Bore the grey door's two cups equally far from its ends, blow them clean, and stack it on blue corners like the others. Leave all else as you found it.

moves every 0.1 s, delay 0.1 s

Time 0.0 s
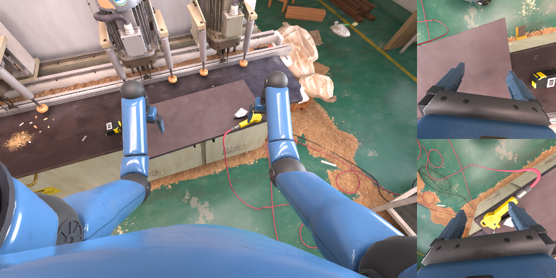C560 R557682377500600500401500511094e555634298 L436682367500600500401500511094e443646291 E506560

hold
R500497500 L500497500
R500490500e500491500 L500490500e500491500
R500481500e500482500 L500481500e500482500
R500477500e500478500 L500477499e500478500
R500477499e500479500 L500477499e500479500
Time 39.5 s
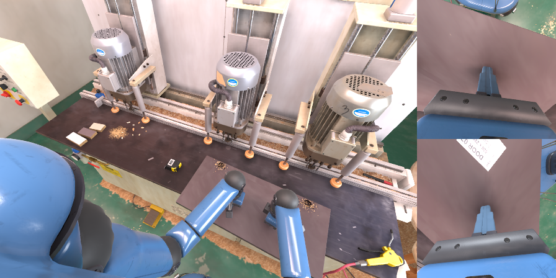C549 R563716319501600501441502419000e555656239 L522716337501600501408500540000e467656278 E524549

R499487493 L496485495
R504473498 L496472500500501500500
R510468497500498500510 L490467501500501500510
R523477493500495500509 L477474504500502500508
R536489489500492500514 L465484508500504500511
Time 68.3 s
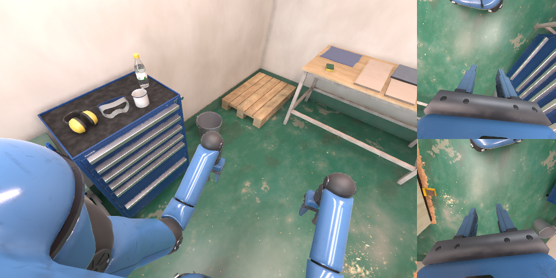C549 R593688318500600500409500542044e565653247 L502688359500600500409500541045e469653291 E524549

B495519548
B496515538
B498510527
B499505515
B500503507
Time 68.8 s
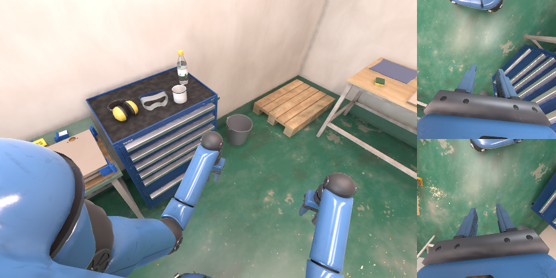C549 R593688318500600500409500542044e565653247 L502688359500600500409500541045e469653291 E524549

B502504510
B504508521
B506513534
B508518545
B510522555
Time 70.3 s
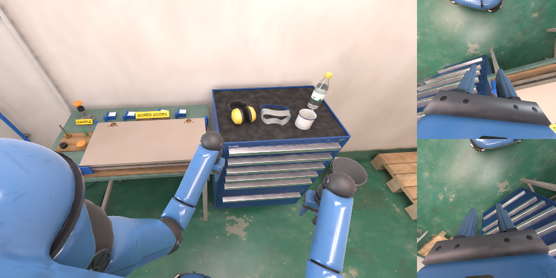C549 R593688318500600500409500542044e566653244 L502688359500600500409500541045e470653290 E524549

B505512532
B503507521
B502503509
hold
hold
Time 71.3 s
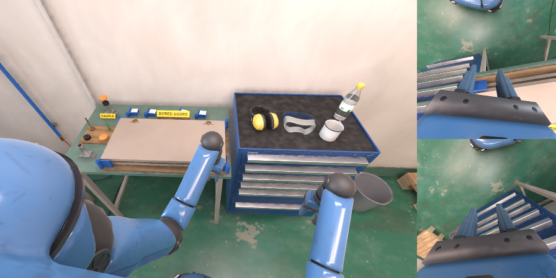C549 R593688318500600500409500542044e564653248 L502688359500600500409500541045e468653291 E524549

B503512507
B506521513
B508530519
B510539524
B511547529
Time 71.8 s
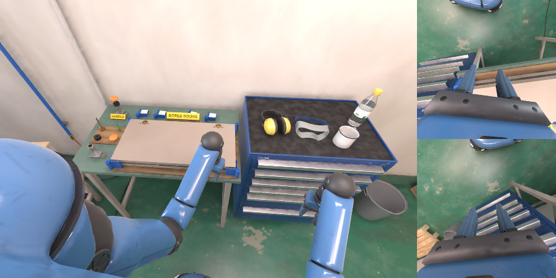C549 R592688319499600500409499542044e563653248 L501688360499600500409499541045e467653292 E524549

B512552532
B513556535
B514560538
B515564540
B515565540
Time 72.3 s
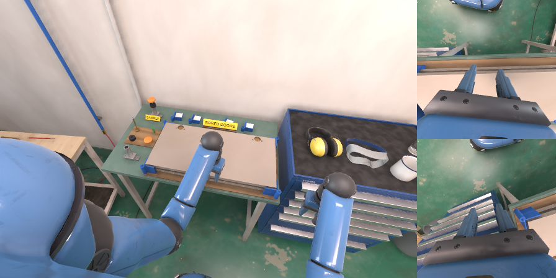C549 R593688319500600500409500542044e566653245 L502688360500600500409499541045e471653290 E524549

B515565540
B514563540
B514561538
B513557535
B512552532
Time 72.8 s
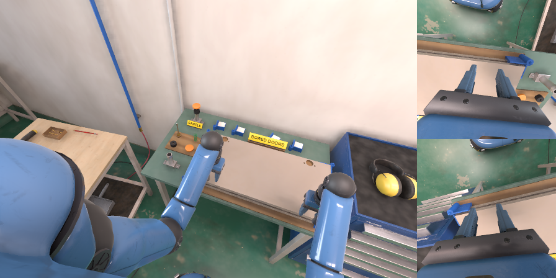C549 R593688318500600500409500542044e567653244 L502688359500600500409500541045e472653289 E524549

B511545529
B510538525
B508531520
B506523514
B504513508
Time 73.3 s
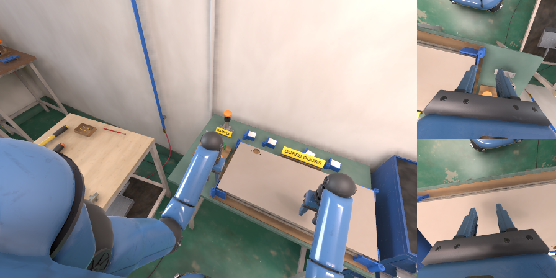C549 R593688318500600500409500542044e566653246 L502688359500600500409500541045e470653290 E524549

hold
B502500500
B506499500
B511499500
B515500500
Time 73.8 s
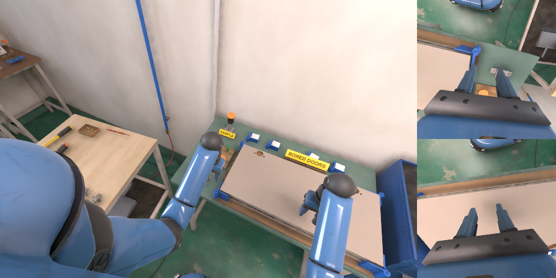C549 R593688319500600500409500542044e563653249 L502687360500600500409500541045e467653292 E524549

B518500500
B522500500
B525499500
B527498500
B530498500
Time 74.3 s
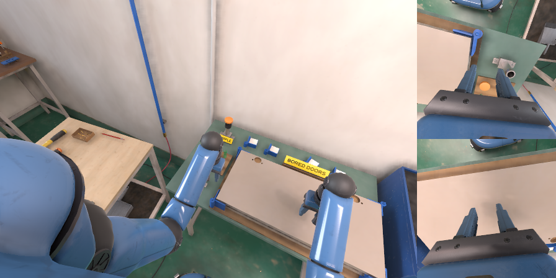C549 R593688318500600500409500542044e564653246 L502688359500600500409500541045e468653290 E524549

B532498500
B533498500
B534498500
B536498500
B536498500
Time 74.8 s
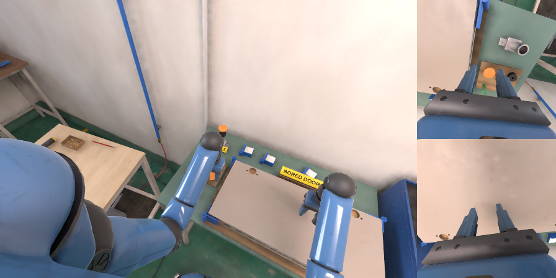C549 R593688318500600500409500542044e563653246 L502688359500600500409500541045e467653289 E524549

B535498500
B534498500
B533498500
B532498500
B530498500
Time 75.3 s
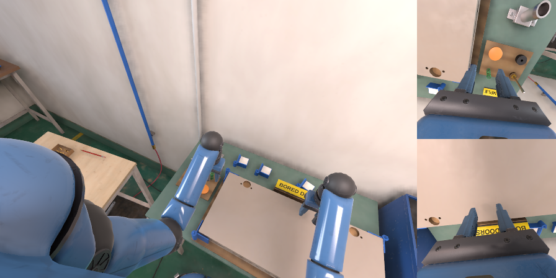C549 R593688318500600500409500542044e563653246 L502688359500600500409500541045e467653290 E524549

B527498500
B524499500
B521499500
B518499500
B514499500
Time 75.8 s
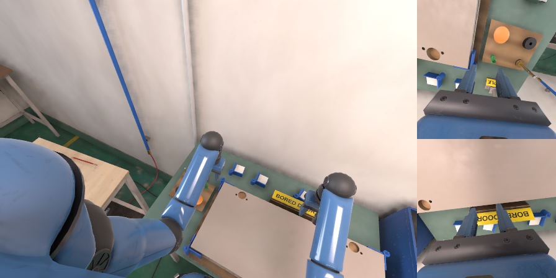C549 R593688318500600500409500542044e563653246 L502688359500600500409500541045e467653290 E524549

B510499500
B506499500
hold
hold
hold
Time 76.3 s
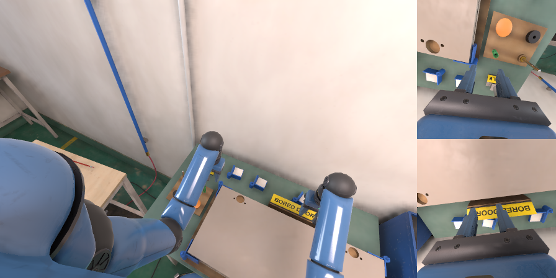C549 R593688318500600500409500542044e564653248 L502688359500600500409500541045e468653291 E524549

hold
hold
hold
E496501
E478507
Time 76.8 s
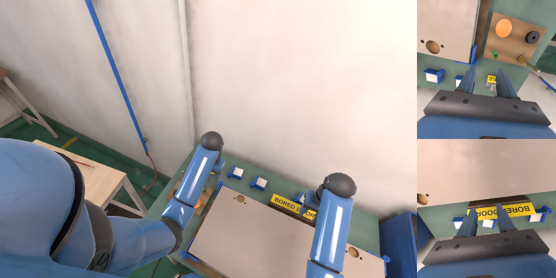C549 R593688318500600500409500541044e564653248 L502688359500600500409500541045e468653291 E524549

E450517
E424527
E416530
E429525
hold
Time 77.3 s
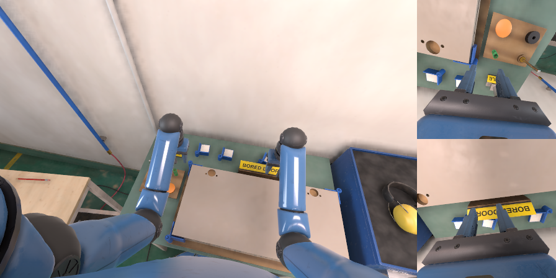C555 R561686345500600500401500511044e556651269 L462686355500600500401500511045e451651280 E506555

hold
hold
hold
hold
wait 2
R499500504500505500500 L503500506500505500500
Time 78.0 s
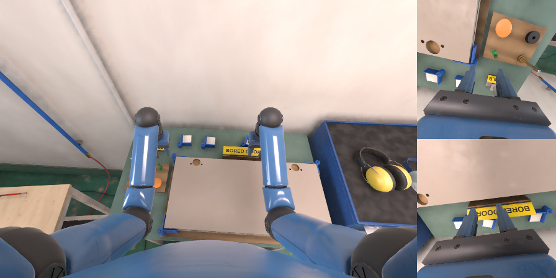C557 R549686351500600500400500501044e552651275 L449685351500600500400500500045e446651275 E500557

R497500509500511500500 L506500513500511500500
R496500514500517500500 L508500520500516500500
R495500517500521500500 L510500524500520500500
R494500520500525500500 L512500527500522500500
R493500522500528500500 L512501527500523500500
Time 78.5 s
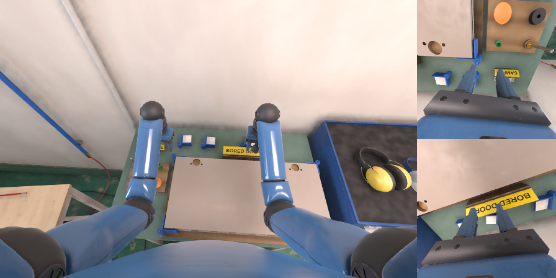C557 R547686358500600500404500530044e551648282 L454686361500600500404500528045e448646285 E500557

R493501523500529500500 L512502527500523500500
R492501522500529500500 L512503527501523499500
R492502522501529500500 L511506524501521499500
R493503522501528500500 L509512520500517500500
R494507520500526500500 L505521513500511500500
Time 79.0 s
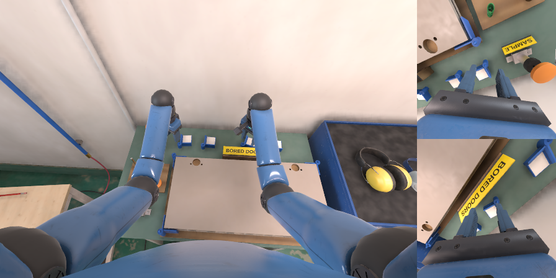C557 R543687369500600500431500572044e549643291 L459688374500600500422500563045e450641296 E500557

R495512517500522500500 L502528506501505500500
R496521511501514500500 L501526501
R498527504501506500500 L500518499
R500525500 L500509499
R500518499
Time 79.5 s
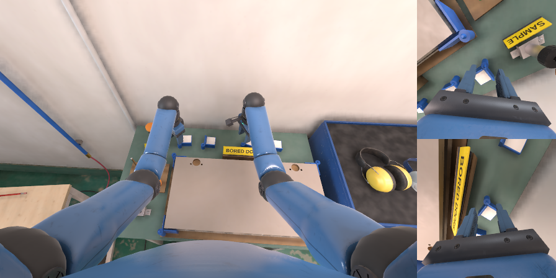C557 R541696377500600500459500591044e548639297 L461700378500600500429500570045e451639298 E500557

R500510499
hold
R500500500
hold
hold
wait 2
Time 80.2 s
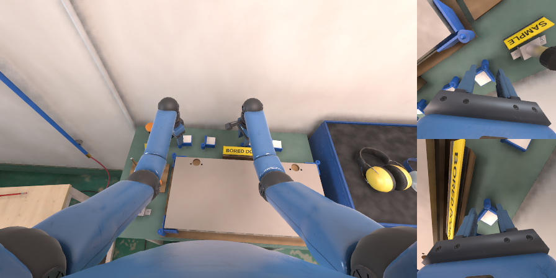C557 R541701377500600500459500591044e548639298 L461701378500600500429500570045e451639298 E500557

hold
R501499499
hold
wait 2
R500508500500501500497 L501509499500500500495
R500515500 L502517499
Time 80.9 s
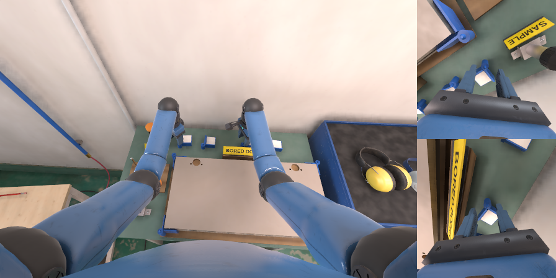C557 R541703377500600500459500591044e548639298 L461703378500600500429500570045e451639299 E500557

R500516500500501500500 L502518499
R500514500500501500495 L501515500
R500513500 L500514500500500500496
R500511500 L500512500500500500495
R500510500 L500511499
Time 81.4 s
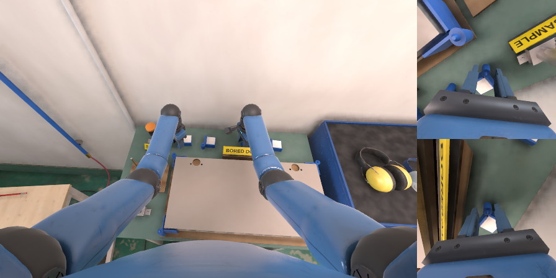C557 R541710377500600500460501592036e548639298 L462711377500600500429500570035e452638299 E500557

R500509500 L500510499
R500506500 L500506500
L500502500
hold
R500499499500500500495 L500500499500500500495
hold
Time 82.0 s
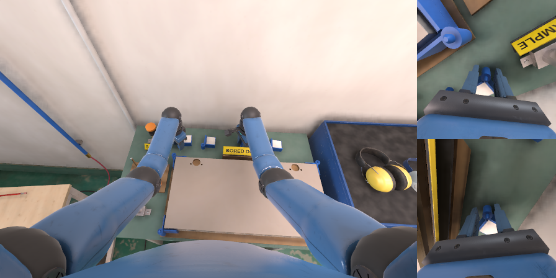C557 R541714377500600500460500592036e548638299 L462714377500600500429500570035e452637300 E500557

L500499500
L500499500500500500495
hold
R500500500500500500495 L500500500500500500495
hold
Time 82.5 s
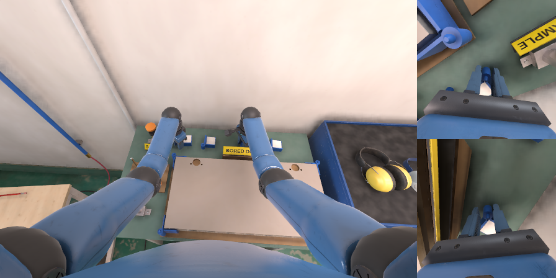C557 R541714377500600500460500592026e548638299 L462714377500600500429500570020e452637300 E500557

R500499500501500500495 L500500500500500500495
hold
R500500500500500500495 L500500499500500500495
hold
hold
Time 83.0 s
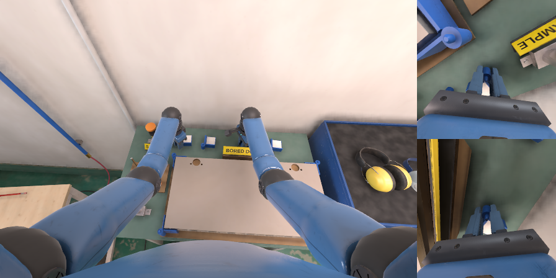C557 R541714377500600500460500592020e548638299 L462714378500600500429500570019e452637300 E500557

R500498500 L500498500
R500490500500500500495 L500490500
R500480500 L500480500
R500471499 L500470500
R500464499 L500463500
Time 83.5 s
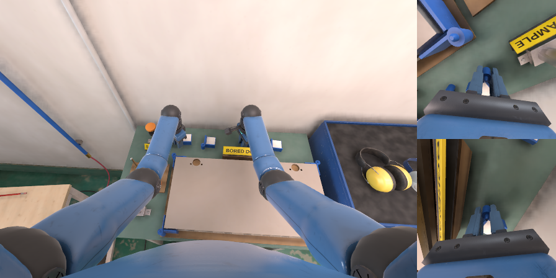C557 R541709377500600500460500592020e548639298 L462710377500600500429500570019e452638299 E500557

R500460499 L500458499
R500459500 L500458499
R500466500 L500466500
R500477500 L500476500
R500489500 L500487500
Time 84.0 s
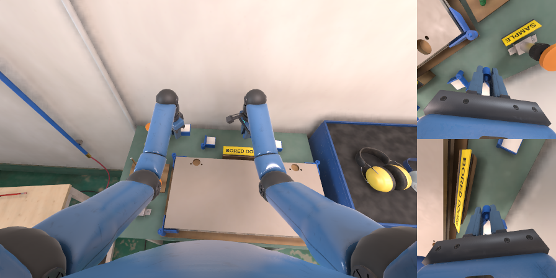C557 R541689377500600500460500592020e548639298 L462689378500600500429500570019e452639299 E500557

hold
hold
R506499498500493500500 L499500498500506500500
R512499495500485500500 L499500495500513500500
R519500493500478500500 L499500492500517500500
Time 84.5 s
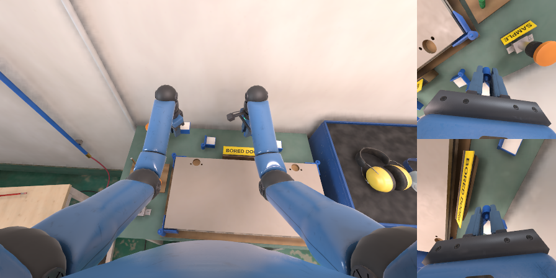C557 R543686377500600500456500590020e549639298 L462686377500600500432500573019e452638299 E500557

R524500491500472500500 L499500492500518500500
R527500490500467500500 L499500492500517500500
R529500489500464500500 L499500492500517500500
R530500489500463500500 L498500493500518500500
R530500489500462499500 L498500493500518500500
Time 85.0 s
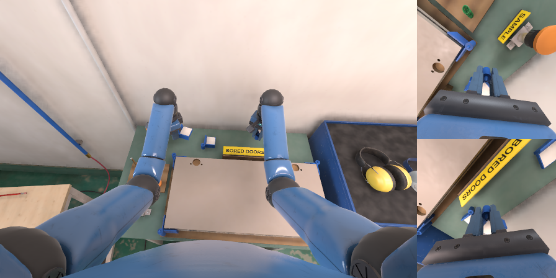C557 R556686372500600500415499553020e554642293 L461686373500600500459500591019e451641295 E500557

R530500489500462499500 L498500492500517500500
R530500489499463499500 L499500492500517500500
R530500489499463500500 L499500492500518500500
R530500489500463500500 L499500493500518500500
R530500489500462500500 L498500493500517500500
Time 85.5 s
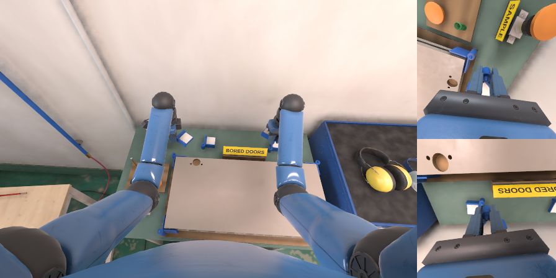C557 R574686365500600500403500477020e561645288 L460686369500600500497500600019e450644291 E500557

R530500489500462500500 L498500492500517500500
R530500489500463499500 L499500492500518500500
R530500489500463499500 L499500492500518500500
R530500489500462500500 L498500492500517500500
R530500489500462500500 L498500493500517500500
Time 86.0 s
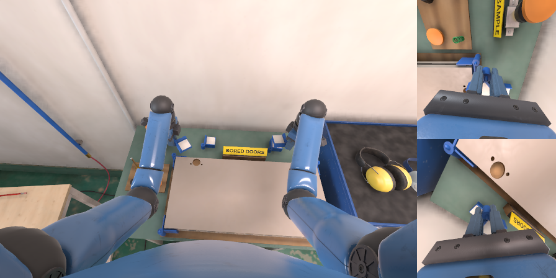C557 R591686359500600500443500418020e567645285 L459687364500600500530500595019e450646287 E500557

R530500489500463500500 L499500493500518500500
R530500489500463500500 L499500492500518500500
R530500489500462500500 L498500492500517500500
R530500489500462500500 L498500493500517500500
R530499489500463499500 L499501493500517500500
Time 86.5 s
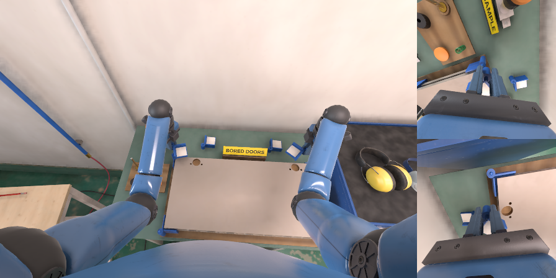C557 R606687354500600500504500400020e572645284 L458687361500600500558500581019e449647283 E500557

R529499490500464499500 L499504493499515500500
R526501491500468500500 L499509496499509500500
R521503492500474500500 L499513499500504500500
R512509495500485500500 L500510500
R504513498500494500500
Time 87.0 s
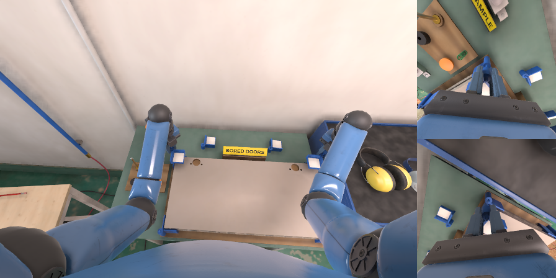C557 R621688348500600500562500422020e578644283 L458691358500600500575500566019e449648281 E500557

R500509500
hold
hold
hold
hold
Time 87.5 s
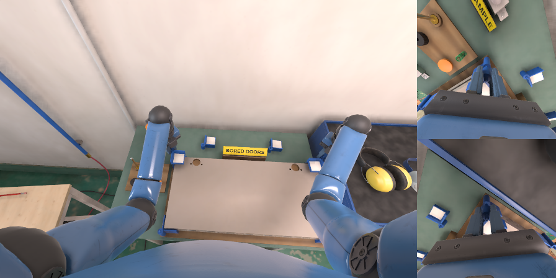C557 R622691348500600500566500425020e578644283 L458692358500600500575500566019e449649281 E500557

R500502500500501500490 L501503499500500500490
R500504501500502500500 L501506500
R500505501500502500500 L501507500
R500505501 L501506500
R500505500500501501500 L501506500
R500505500 L500506500
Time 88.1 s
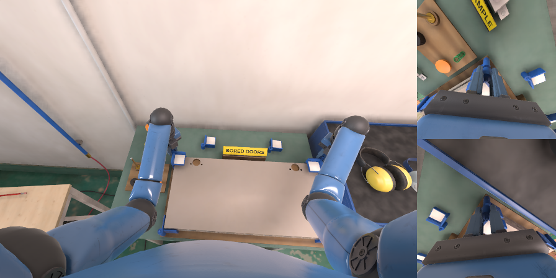C557 R622694348500600500565500424020e578644283 L458695358500600500575500566019e449649280 E500557

R500506500 L500506499
R500506500501500500516 L500506499500500500516
R500504500
hold
L500502500500500500500
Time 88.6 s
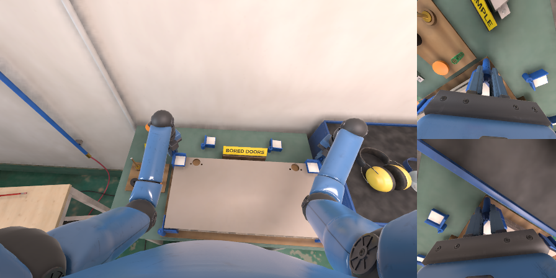C557 R623697349499600500564501423027e578644283 L458697359500600500575500566019e449649280 E500557

R500500500
hold
R500497499 L499497499
R500488499 L499488499
R500478500500501500500 L500479500
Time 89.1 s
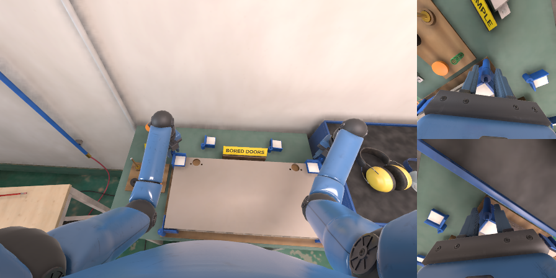C557 R623696348499600501564501423036e578644282 L458697358500600500575500566035e449649279 E500557

R497475501499506500500 L502475501500498500500
R493478503499512500500 L504478502500495500500
R489487506500520500500 L507486504500491500500
R486496507500527500503 L510494506500486500503
R484500507500530500500 L511498506500484500500
